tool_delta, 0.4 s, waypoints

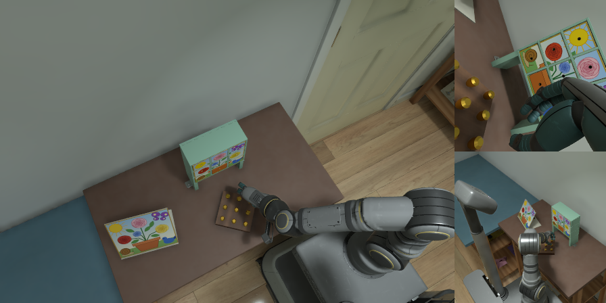R 89 997 302, 1 92 39, -80 -22 56, 26, tips 13 20 104, 20 58 105, 5 59 106. Base. Camera 1098, 2 91 41, 100 -2 0

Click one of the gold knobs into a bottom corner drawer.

R538471496525515571501t500500500i500500500m500500500 B500501500
